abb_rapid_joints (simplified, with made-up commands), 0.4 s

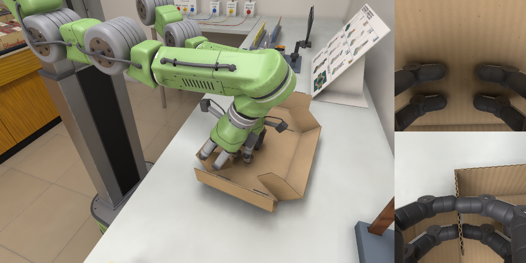R joints -8 24 51 16 119 152 35, 525 -125 913, -38 0 -92, 2 100 0, 0, tips 19 -9 129, 18 3 125, -18 7 132, -18 -7 132. L joints -22 21 35 40 142 116 -107, 569 -2 847, 2 -1 -100, -2 -100 1, 29, tips 18 23 128, 18 -22 128, -18 -22 127, -18 22 127. Torso joints 742. Base. Camera 715 -486 1319, -43 66 -62, 85 53 -3
T_ROB_R: MoveAbsJ [-7.6,24.5,51.5,16.3,119.5,152.4,35.4], v10, fine, tool0;
T_ROB_R: g_MoveTo 0.0;
T_ROB_R: Set_thumb [18.7,-8.8,129.4];
T_ROB_R: Set_index [18.4,3.0,125.4];
T_ROB_R: Set_middle [-18.4,7.1,132.0];
T_ROB_R: Set_ring [-18.4,-7.1,131.6];
T_ROB_L: MoveAbsJ [-22.1,20.8,34.5,40.0,141.6,115.7,-107.3], v10, fine, tool0;
T_ROB_L: g_MoveTo 29.3;
T_ROB_L: Set_thumb [18.3,23.1,128.3];
T_ROB_L: Set_index [18.4,-22.2,127.9];
T_ROB_L: Set_middle [-18.4,-21.8,127.2];
T_ROB_L: Set_ring [-18.4,22.4,127.5];
Set_torso [741.6];
Set_base [0.0,0.0,0.0];

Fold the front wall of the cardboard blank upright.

T_ROB_R: MoveAbsJ [-7.3,28.6,45.6,15.8,121.4,150.3,37.0], v60, fine, tool0;
T_ROB_R: Set_thumb [18.7,6.9,120.4];
T_ROB_R: Set_index [18.4,-14.9,116.2];
T_ROB_R: Set_middle [-18.4,-16.4,113.7];
T_ROB_R: Set_ring [-18.4,15.7,114.3];
T_ROB_L: MoveAbsJ [-22.0,21.3,33.1,39.2,142.1,114.9,-107.0], v30, fine, tool0;
T_ROB_L: g_MoveTo 34.2;
T_ROB_L: Set_thumb [18.3,25.1,130.4];
T_ROB_L: Set_index [18.4,-25.2,130.6];
T_ROB_L: Set_middle [-18.4,-24.2,130.3];
T_ROB_L: Set_ring [-18.4,24.6,130.2];
Set_torso [737.9];
Set_base [0.0,0.1,0.0];
